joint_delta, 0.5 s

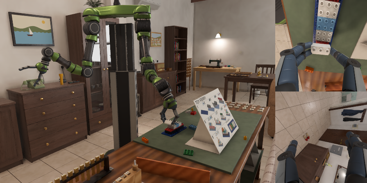R joints 44 7 120 0 -109 1, 467 -592 1175, 61 -60 -52, 36 -38 85, 126, tips 0 -75 146, 12 74 147, -12 74 147. L joints 20 19 65 -27 -56 -131, 579 436 898, -1 -4 -100, 52 85 -4, 41, tips 0 28 144, 12 -30 146, -12 -30 146. Torso joints 801. Base. Camera 1803 413 1350, -97 -14 -20, -14 99 -3

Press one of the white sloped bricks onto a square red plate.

Ri500500500m500500500 L502498487498534486485t500476491i500522494m500523494 B500500500
